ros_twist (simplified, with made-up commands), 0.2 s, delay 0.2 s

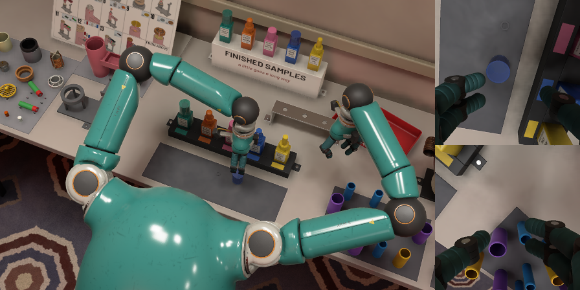R 457 -331 179, -1 1 -100, 68 -73 -1, 35, tips 0 -26 146, 12 25 147, -12 25 147. L 386 -79 94, 0 0 -100, 99 12 0, 55, tips 0 42 146, 12 -30 147, -12 -30 147. Base. Camera -477 -301 1520, 52 18 -84, 35 -94 2

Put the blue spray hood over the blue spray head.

right_twist: {linear: {x: 0.000, y: 0.000, z: 0.000}, angular: {x: 0.00, y: 0.00, z: 0.00}}
right_gripper: {position: 0.034}
right_thumb: {thumb_x: 0.000, thumb_y: 0.000, thumb_z: 0.000}
right_index: {index_x: 0.000, index_y: 0.000, index_z: 0.000}
right_middle: {middle_x: 0.000, middle_y: 0.000, middle_z: 0.000}
left_twist: {linear: {x: -0.008, y: 0.006, z: -0.028}, angular: {x: 0.00, y: 0.00, z: 0.00}}
left_gripper: {position: 0.043}
left_thumb: {thumb_x: 0.000, thumb_y: 0.013, thumb_z: -0.005}
left_index: {index_x: 0.000, index_y: 0.014, index_z: -0.005}
left_middle: {middle_x: 0.000, middle_y: 0.013, middle_z: -0.005}
cmd_vel: {linear: {x: 0.000, y: 0.000}, angular: {z: 0.00}}
